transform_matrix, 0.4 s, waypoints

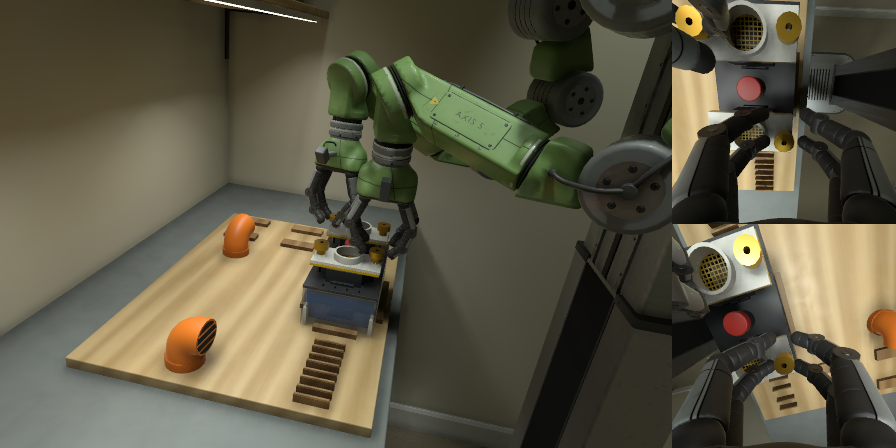R 405 -47 157, 2 11 -99, 97 -26 -1, 16, tips 18 -16 147, 18 16 147, -18 18 146, -18 -18 147. L 308 45 160, 0 -13 -99, -100 -1 0, 33, tips 19 25 147, 18 -25 147, -18 -24 147, -18 25 147. Base. Camera 277 735 473, 14 -91 -39, -98 -19 10
right matrix: 0.258 0.966 0.024 0.405 0.960 -0.259 0.110 -0.047 0.112 -0.005 -0.994 0.157; gripper: 0.016; thumb: 0.018 -0.016 0.147; index: 0.018 0.016 0.147; middle: -0.018 0.018 0.146; ring: -0.018 -0.018 0.147
left matrix: 0.010 -1.000 0.002 0.308 -0.992 -0.010 -0.130 0.045 0.130 0.000 -0.992 0.160; gripper: 0.033; thumb: 0.019 0.025 0.147; index: 0.018 -0.025 0.147; middle: -0.018 -0.024 0.147; ring: -0.018 0.025 0.147
base: 0.000 0.000 0.000

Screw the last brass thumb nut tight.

right matrix: 0.249 0.968 0.028 0.406 0.962 -0.251 0.111 -0.045 0.115 -0.001 -0.993 0.158; gripper: 0.019; thumb: 0.018 -0.019 0.147; index: 0.018 0.019 0.147; middle: -0.018 0.008 0.143; ring: -0.018 -0.006 0.142
left matrix: 0.009 -1.000 0.002 0.308 -0.991 -0.009 -0.131 0.046 0.131 0.000 -0.991 0.160; gripper: 0.031; thumb: 0.019 0.022 0.147; index: 0.018 -0.022 0.147; middle: -0.018 -0.022 0.147; ring: -0.018 0.022 0.147
